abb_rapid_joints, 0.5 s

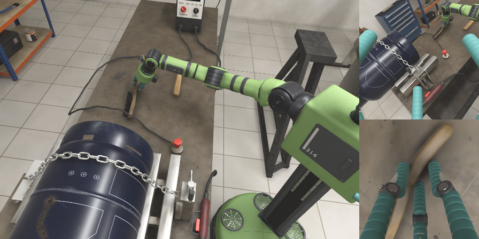R joints 6 69 28 45 -138 73 27, 291 -827 916, 14 -41 -90, -97 -22 -4, 28. L joints 69 44 -8 121 -58 67 6, 336 84 1383, 9 -99 -7, -99 -9 8, 102. Torso joints 736. Camera 776 39 1765, -45 -50 -74, -78 62 6
T_ROB_R: MoveAbsJ [6.2,69.3,28.3,45.1,-138.2,73.3,26.6], vmax, fine, tool0;
T_ROB_R: g_MoveTo 28.0;
T_ROB_L: MoveAbsJ [69.4,43.8,-8.1,121.3,-58.4,67.5,5.6], vmax, fine, tool0;
T_ROB_L: g_MoveTo 102.0;
Set_torso [736.2];

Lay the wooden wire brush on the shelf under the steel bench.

T_ROB_R: MoveAbsJ [-3.5,70.4,39.0,42.5,-138.3,72.6,27.2], vmax, fine, tool0;
T_ROB_R: g_MoveTo 0.2;
T_ROB_L: MoveAbsJ [69.4,43.8,-8.2,121.3,-58.5,67.4,5.6], vmax, fine, tool0;
